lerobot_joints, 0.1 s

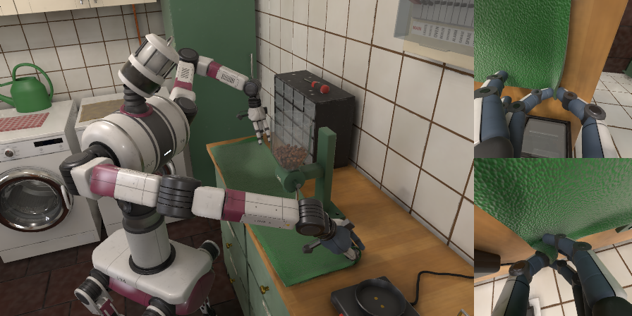R joints 108 4 57 40 -37 -38 -109, 826 12 913, 41 52 -75, -62 76 19, 0, tips 0 -4 145, 23 -6 143, 0 13 149, -23 -6 143. L joints 68 130 104 120 -73 -60 -57, 267 588 907, 14 -5 -99, -68 72 -14, 1, tips 0 13 144, 23 -77 145, 0 -6 143, -23 -78 145. Torso joints 154. Camera 920 -774 1640, -43 76 -49, 88 47 -6
{"right_j1.pos": 108.2, "right_j2.pos": 4.1, "right_j3.pos": 57.2, "right_j4.pos": 39.8, "right_j5.pos": -36.7, "right_j6.pos": -37.7, "right_j7.pos": -109.2, "right_grip.pos": 0, "right_thumb_x.pos": 0.0, "right_thumb_y.pos": -4.2, "right_thumb_z.pos": 145.2, "right_index_x.pos": 23.0, "right_index_y.pos": -6.4, "right_index_z.pos": 142.6, "right_middle_x.pos": 0.0, "right_middle_y.pos": 13.3, "right_middle_z.pos": 148.8, "right_ring_x.pos": -23.0, "right_ring_y.pos": -5.6, "right_ring_z.pos": 143.1, "left_j1.pos": 67.6, "left_j2.pos": 129.5, "left_j3.pos": 103.9, "left_j4.pos": 120.3, "left_j5.pos": -72.9, "left_j6.pos": -60.3, "left_j7.pos": -57.2, "left_grip.pos": 1, "left_thumb_x.pos": 0.0, "left_thumb_y.pos": 12.9, "left_thumb_z.pos": 143.8, "left_index_x.pos": 23.0, "left_index_y.pos": -77.5, "left_index_z.pos": 145.0, "left_middle_x.pos": 0.0, "left_middle_y.pos": -5.5, "left_middle_z.pos": 143.1, "left_ring_x.pos": -23.0, "left_ring_y.pos": -78.2, "left_ring_z.pos": 145.3, "t1.pos": 153.8}

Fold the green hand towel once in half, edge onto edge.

{"right_j1.pos": 108.0, "right_j2.pos": 4.1, "right_j3.pos": 57.3, "right_j4.pos": 39.6, "right_j5.pos": -36.6, "right_j6.pos": -37.6, "right_j7.pos": -109.4, "right_grip.pos": 0, "right_thumb_x.pos": 0.0, "right_thumb_y.pos": 10.0, "right_thumb_z.pos": 137.5, "right_index_x.pos": 23.0, "right_index_y.pos": -6.4, "right_index_z.pos": 142.7, "right_middle_x.pos": 0.0, "right_middle_y.pos": -2.0, "right_middle_z.pos": 143.2, "right_ring_x.pos": -23.0, "right_ring_y.pos": -5.4, "right_ring_z.pos": 143.6, "left_j1.pos": 66.6, "left_j2.pos": 129.0, "left_j3.pos": 104.8, "left_j4.pos": 120.4, "left_j5.pos": -74.5, "left_j6.pos": -60.6, "left_j7.pos": -55.6, "left_grip.pos": 0, "left_thumb_x.pos": 0.0, "left_thumb_y.pos": 2.2, "left_thumb_z.pos": 139.3, "left_index_x.pos": 23.0, "left_index_y.pos": -77.6, "left_index_z.pos": 145.0, "left_middle_x.pos": 0.0, "left_middle_y.pos": 7.4, "left_middle_z.pos": 137.1, "left_ring_x.pos": -23.0, "left_ring_y.pos": -78.1, "left_ring_z.pos": 145.4, "t1.pos": 153.6}
